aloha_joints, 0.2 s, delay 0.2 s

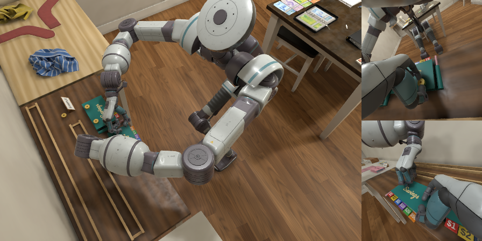R joints 78 63 -47 124 78 -46 46, 645 -117 23, -18 62 -77, 96 29 2, 5, tips 27 40 132, 26 78 134, 9 54 91. L joints 128 20 -98 75 128 -98 -113, 726 -1 25, 0 -1 -100, 98 21 0, 7, tips 26 -38 133, 26 -76 135, 9 -56 79. Torso joints 276. Camera 874 633 1218, -34 -43 -83, -80 60 1
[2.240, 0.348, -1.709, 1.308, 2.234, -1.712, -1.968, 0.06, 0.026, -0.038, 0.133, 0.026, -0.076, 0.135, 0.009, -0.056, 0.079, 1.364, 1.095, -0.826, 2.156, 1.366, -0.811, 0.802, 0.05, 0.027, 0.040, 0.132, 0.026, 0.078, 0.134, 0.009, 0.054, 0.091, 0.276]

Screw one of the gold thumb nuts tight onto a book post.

[2.253, 0.291, -1.726, 1.284, 2.174, -1.845, -2.183, 0.00, 0.027, -0.055, 0.125, 0.031, -0.058, 0.125, 0.009, -0.055, 0.079, 1.361, 1.093, -0.830, 2.154, 1.365, -0.811, 0.798, 0.06, 0.024, 0.039, 0.133, 0.026, 0.078, 0.135, 0.009, 0.054, 0.091, 0.274]
